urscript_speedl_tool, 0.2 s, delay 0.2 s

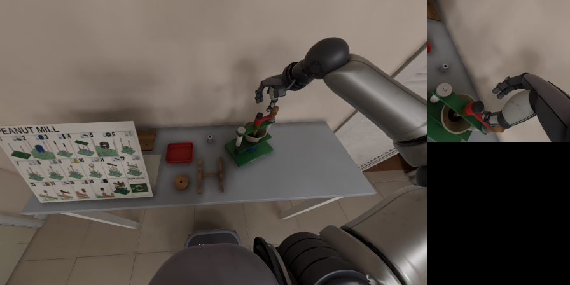R 166 305 378, 0 100 0, -40 0 92, 35, tips 13 15 105, 20 63 105, 5 63 105, -8 33 56. Base. Head -4 54. Camera 574, 0 81 59, 100 0 0

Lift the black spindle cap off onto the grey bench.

speedl(in_tool([0.001, -0.004, 0.091, 0.00, 0.00, 0.00]), a=5)
rq_move(156)
set_thumb([-0.005, -0.055, 0.015])
set_index([0.005, 0.031, 0.010])
set_middle([0.000, 0.029, 0.010])
set_ring([-0.005, 0.000, 0.005])
set_base([0.000, 0.000, 0.00])
set_head([0.00, 0.00])
